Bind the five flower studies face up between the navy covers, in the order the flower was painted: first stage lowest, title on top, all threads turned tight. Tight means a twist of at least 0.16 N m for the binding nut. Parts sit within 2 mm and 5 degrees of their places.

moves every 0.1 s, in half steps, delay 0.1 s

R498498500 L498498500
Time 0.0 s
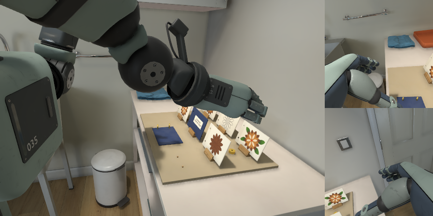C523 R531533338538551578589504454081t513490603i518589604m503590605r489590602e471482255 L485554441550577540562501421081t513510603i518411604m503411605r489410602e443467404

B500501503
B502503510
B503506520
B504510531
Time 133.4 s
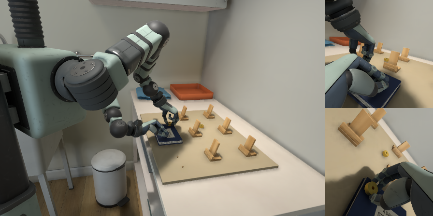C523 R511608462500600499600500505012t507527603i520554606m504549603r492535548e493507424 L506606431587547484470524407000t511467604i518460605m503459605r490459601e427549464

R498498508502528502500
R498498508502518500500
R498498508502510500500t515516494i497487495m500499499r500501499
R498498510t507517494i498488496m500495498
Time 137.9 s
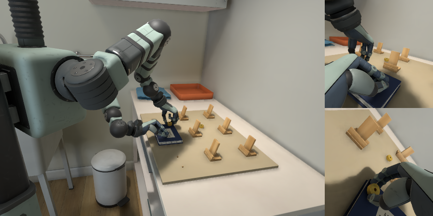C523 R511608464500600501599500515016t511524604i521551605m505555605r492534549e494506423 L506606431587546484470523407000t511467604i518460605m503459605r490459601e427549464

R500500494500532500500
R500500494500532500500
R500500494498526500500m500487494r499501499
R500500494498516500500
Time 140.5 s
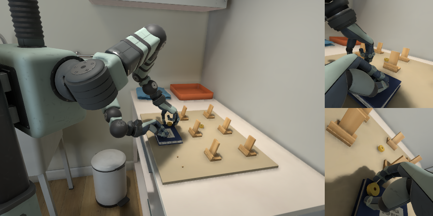C523 R511608463500600500600500493032t512517604i520561605m505562605r492534555e490510427 L506606431587546484470523407000t511467604i518460605m503459605r490459601e427549464

R500500498500432500500
R500500500500422500500e543476455
R500500500500420500500
R502500498500422500500
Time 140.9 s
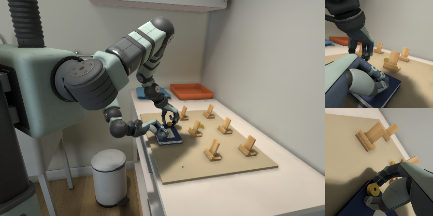C523 R511608463500600500590500543032t512517604i520561605m505562605r492534555e496504420 L506606431587546484470523407000t511467604i518460605m503459605r490459601e427549464

R502498498500426500500t501501500i500499500m500498500
R500498500500442500500t501505500i500495500m500495500
R498498500500460500500
R498500500500480500500t500504500i500495500m500495500
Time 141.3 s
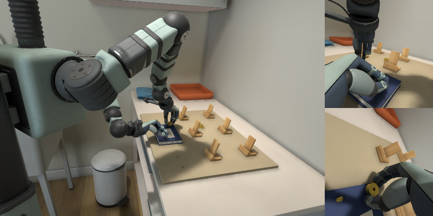C523 R511608463500600500560500580027t513519604i520559605m505559605r492534555e507501408 L506606431587547484470523407000t511467604i518460605m503459605r490459601e427549464

R500500500500494500500t500504500i500495500m500495500
Rt500499500i500495500m500495500
Ri500495500m500495500
Rt500505499i500498499m500498499 Li500499500
Rt501514497i499496499m500496498r500500498
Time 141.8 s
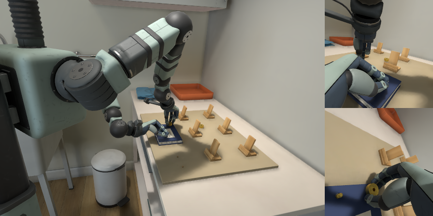C523 R511608463500600500555500583021t513520605i520553606m505553606r492534555e509501405 L506606431587547484470523407000t511467604i518460605m503459605r490459601e427549464

R498500498500506500500t501522493i499493497m500493496
R498500498500514500500t501522493i498491497m500491496r500500497
R500500500500524500500i498489496m499489495
R500500500500532500500r500500498
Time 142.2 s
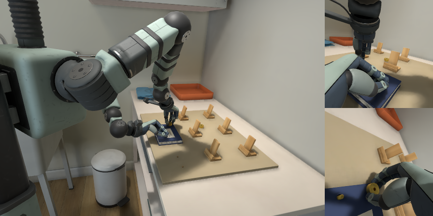C523 R511608463500600500561500579017t513524604i520553605m506554605r492534553e508501407 L506606431587547484470523407000t511467604i518460605m503459605r490459601e427549464

R500500500500538500500t503521493r500500498
R500500498500540500500i499491497r500500498
R500500498500538500500
R500500498500538500500t507520493r500500498
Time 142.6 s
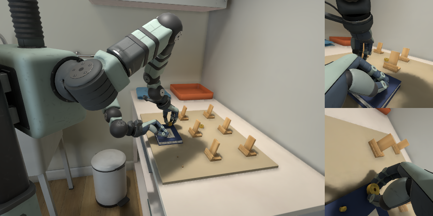C523 R511608463500600500580500559016t509524604i521552605m504554605r492534550e502502413 L506606431587546484470523407000t511467604i518460605m503459605r490459601e427549464

R500500498498540500500
R500500498498540500500t510520493i497491497r500501498
R500500498500540500500
R500500498500540500500
